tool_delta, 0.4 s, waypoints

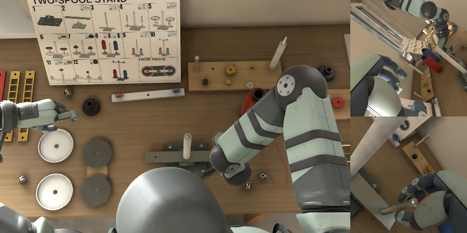R 113 1082 296, 0 100 0, -6 0 100, 11, tips 9 27 104, 21 49 104, 5 52 105, -9 36 47. L -256 861 299, 41 91 10, -88 42 -22, 28, tips 13 -11 90, 13 -67 91, 5 -36 62, -8 -34 55. Base. Camera 1935, -1 94 35, 100 1 0

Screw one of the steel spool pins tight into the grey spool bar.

R500500501500500473510t503496501i499507501m501504500r500498506 L500500500500500500499t500500500i500499500m500499500r500500499 B500500500
